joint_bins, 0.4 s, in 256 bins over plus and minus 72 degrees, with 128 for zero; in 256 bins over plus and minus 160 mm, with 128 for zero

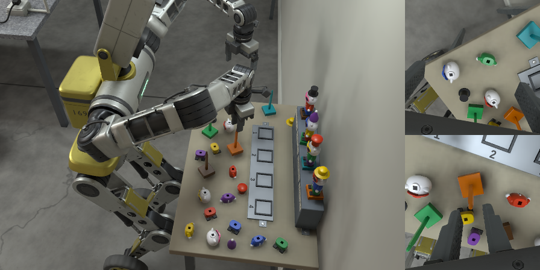R joints 122 0 -118 90 -55 67 -140, 399 47 139, 0 0 -100, 56 -83 0, 26. L joints 134 65 -125 115 108 -88 95, 379 299 183, 0 0 -100, 78 -62 0, 110. Torso joints 350. Base. Camera 432 -844 1110, -11 64 -76, 99 17 0

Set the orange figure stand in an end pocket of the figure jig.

128 128 128 128 128 128 128 60 128 128 128 128 128 128 128 255 128 128 128 128
